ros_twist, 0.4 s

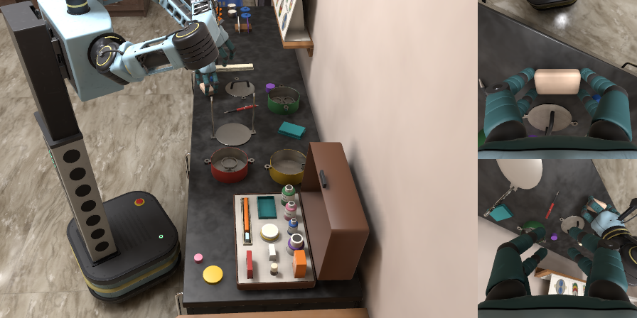R 450 -169 248, 33 9 -94, -26 97 0, 33, tips 19 -24 131, 19 25 131, -19 25 131, -19 -24 131. L 467 -11 37, 0 0 -100, 13 99 0, 65, tips 19 40 131, 19 -41 131, -19 -40 131, -19 41 131. Base. Camera -226 -1340 1013, 40 62 -68, 85 -53 0

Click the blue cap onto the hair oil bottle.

right_twist: {linear: {x: 0.030, y: 0.071, z: -0.045}, angular: {x: 0.00, y: 0.00, z: 0.00}}
right_gripper: {position: 0.033}
right_thumb: {thumb_x: 0.000, thumb_y: 0.000, thumb_z: 0.000}
right_index: {index_x: 0.000, index_y: 0.000, index_z: 0.000}
right_middle: {middle_x: 0.000, middle_y: 0.000, middle_z: 0.000}
right_ring: {ring_x: 0.000, ring_y: 0.000, ring_z: 0.000}
left_twist: {linear: {x: 0.067, y: 0.088, z: 0.188}, angular: {x: 0.00, y: -0.01, z: 0.08}}
left_gripper: {position: 0.050}
left_thumb: {thumb_x: 0.000, thumb_y: 0.000, thumb_z: 0.000}
left_index: {index_x: 0.000, index_y: 0.000, index_z: 0.000}
left_middle: {middle_x: 0.000, middle_y: 0.000, middle_z: 0.000}
left_ring: {ring_x: 0.000, ring_y: 0.000, ring_z: 0.000}
cmd_vel: {linear: {x: 0.000, y: 0.000}, angular: {z: 0.000}}
